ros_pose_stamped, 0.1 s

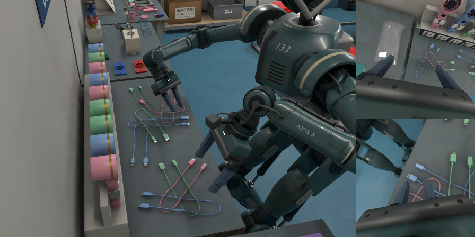R 390 -192 52, -34 49 -80, 83 56 -1, 35. L 432 348 220, 52 -1 -85, 0 -100 1, 110. Base. Camera 627 926 791, -17 -80 -57, -98 22 -1
right_pose: {position: {x: 0.3898, y: -0.1920, z: 0.0521}, orientation: {x: -0.447, y: -0.837, z: -0.144, w: 0.282}}
right_gripper: {position: 0.0347}
left_pose: {position: {x: 0.4323, y: 0.3478, z: 0.2199}, orientation: {x: 0.963, y: 0.000, z: 0.270, w: 0.006}}
left_gripper: {position: 0.1100}
base: {forward: 0.0000, left: 0.0000, turn_left: 0.000}

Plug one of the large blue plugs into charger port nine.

right_pose: {position: {x: 0.3803, y: -0.1829, z: 0.0531}, orientation: {x: -0.337, y: -0.884, z: -0.109, w: 0.304}}
left_pose: {position: {x: 0.4323, y: 0.3479, z: 0.2198}, orientation: {x: 0.963, y: 0.000, z: 0.270, w: 0.006}}
base: {forward: 0.0000, left: -0.0002, turn_left: 0.000}
